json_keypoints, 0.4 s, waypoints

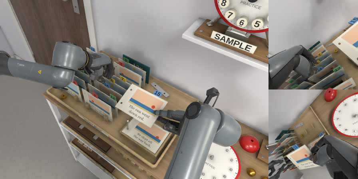R 598 -151 170, -23 95 -22, 42 -11 -90, 0, tips 17 40 123, 24 53 125, 6 52 123, -14 42 56. L 595 102 164, 10 2 -99, -99 -12 -10, 12, tips 17 -33 124, 25 -62 125, 6 -61 124, -13 -40 66. Base. Camera 252 -340 727, 50 43 -75, 67 -74 2
{"right": {"points": [625.3, -264.8, 197.1, 593.9, -149.9, 179.4, 602.3, -152.1, 161.4], "thumb": [16.5, 39.7, 122.7], "index": [24.0, 53.4, 125.0], "middle": [5.6, 52.1, 123.5], "ring": [-13.5, 42.3, 56.5]}, "left": {"points": [582.4, 100.5, 282.9, 579.0, 100.6, 161.9, 610.6, 104.3, 165.2], "thumb": [17.0, -32.7, 123.8], "index": [24.8, -61.5, 124.6], "middle": [5.6, -60.9, 124.1], "ring": [-13.1, -40.1, 66.2]}, "base": [0.0, 0.0, 0.000]}

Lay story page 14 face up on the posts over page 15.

{"right": {"points": [625.8, -297.8, 151.9, 591.5, -183.7, 134.6, 594.2, -187.6, 115.1], "thumb": [21.5, 69.6, 107.7], "index": [22.1, 34.0, 116.0], "middle": [5.6, 39.7, 116.9], "ring": [-13.3, 41.9, 57.1]}, "left": {"points": [582.9, 101.0, 276.3, 579.1, 101.4, 155.3, 610.7, 105.1, 158.6], "thumb": [17.2, -32.7, 123.8], "index": [25.2, -61.6, 124.6], "middle": [5.6, -60.6, 124.1], "ring": [-13.1, -40.1, 66.3]}}
